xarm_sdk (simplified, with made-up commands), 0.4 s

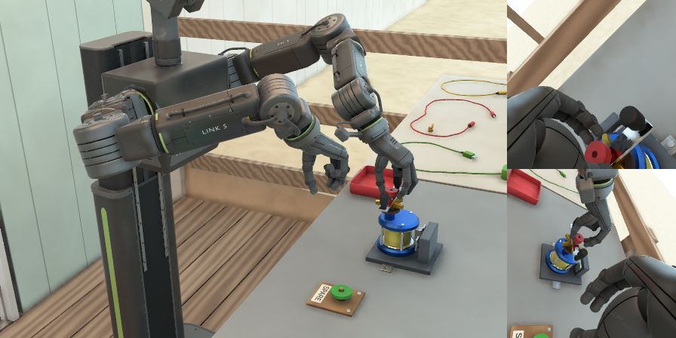R 564 -190 235, 0 0 -100, 47 88 0, 25, tips 13 21 104, 20 58 105, 5 58 105, -8 34 55, -18 33 50. L 617 13 152, -1 0 -100, -100 -7 1, 26, tips 10 -18 105, 20 -56 105, 6 -56 105, -8 -33 55, -18 -33 50. Base. Camera 1043 -1106 720, -52 76 -40, 83 55 -3
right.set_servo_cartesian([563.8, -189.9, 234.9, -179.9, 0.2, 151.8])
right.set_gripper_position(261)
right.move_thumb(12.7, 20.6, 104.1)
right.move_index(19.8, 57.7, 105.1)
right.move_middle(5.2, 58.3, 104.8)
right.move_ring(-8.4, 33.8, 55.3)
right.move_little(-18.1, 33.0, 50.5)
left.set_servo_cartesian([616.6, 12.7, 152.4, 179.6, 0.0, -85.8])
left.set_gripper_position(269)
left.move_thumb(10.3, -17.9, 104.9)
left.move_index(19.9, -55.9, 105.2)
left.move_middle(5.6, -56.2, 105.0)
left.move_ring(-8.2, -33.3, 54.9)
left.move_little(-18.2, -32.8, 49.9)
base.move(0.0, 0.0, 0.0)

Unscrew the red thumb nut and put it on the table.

right.set_servo_cartesian([564.9, -191.4, 233.9, -179.9, 0.1, 151.8])
right.set_gripper_position(263)
right.move_thumb(12.8, 20.4, 104.1)
right.move_index(19.8, 57.9, 105.1)
right.move_middle(5.1, 58.4, 104.9)
right.move_ring(-8.5, 33.9, 55.1)
right.move_little(-17.9, 33.0, 50.6)
left.set_servo_cartesian([603.0, 28.7, 151.2, 179.7, 0.1, -85.8])
left.set_gripper_position(218)
left.move_thumb(12.6, -22.7, 104.8)
left.move_index(19.9, -56.8, 105.2)
left.move_middle(5.5, -56.3, 105.8)
left.move_little(-18.0, -32.8, 50.0)
base.move(0.1, -0.2, 0.0)
